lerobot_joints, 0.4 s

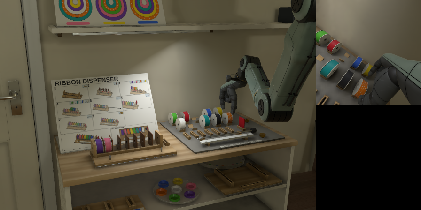R joints 39 27 86 11 -78 -18, 629 -364 87, 0 0 -100, 94 -34 0, 42, tips 19 14 149, 19 98 150, 8 53 89, -13 48 80. Torso joints 672. Base. Camera -320 851 542, 74 -61 -28, -64 -77 0
{"j1.pos": 38.6, "j2.pos": 26.8, "j3.pos": 85.8, "j4.pos": 11.5, "j5.pos": -77.5, "j6.pos": -17.9, "grip.pos": 36, "thumb_x.pos": 19.1, "thumb_y.pos": 14.3, "thumb_z.pos": 148.5, "index_x.pos": 19.1, "index_y.pos": 97.7, "index_z.pos": 149.9, "middle_x.pos": 8.2, "middle_y.pos": 52.7, "middle_z.pos": 89.4, "ring_x.pos": -13.4, "ring_y.pos": 48.2, "ring_z.pos": 79.8, "t1.pos": 672.2, "forward.pos": 0.0, "left.pos": 0.0, "turn_left.pos": 0.0}

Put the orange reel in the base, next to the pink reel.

{"j1.pos": 38.6, "j2.pos": 25.5, "j3.pos": 81.3, "j4.pos": 11.8, "j5.pos": -71.8, "j6.pos": -19.1, "grip.pos": 30, "thumb_x.pos": 19.6, "thumb_y.pos": 19.9, "thumb_z.pos": 148.6, "index_x.pos": 19.6, "index_y.pos": 91.8, "index_z.pos": 149.9, "middle_x.pos": 7.2, "middle_y.pos": 52.7, "middle_z.pos": 89.4, "ring_x.pos": -13.4, "ring_y.pos": 49.2, "ring_z.pos": 79.8, "t1.pos": 672.2, "forward.pos": 0.0, "left.pos": 0.0, "turn_left.pos": 0.0}
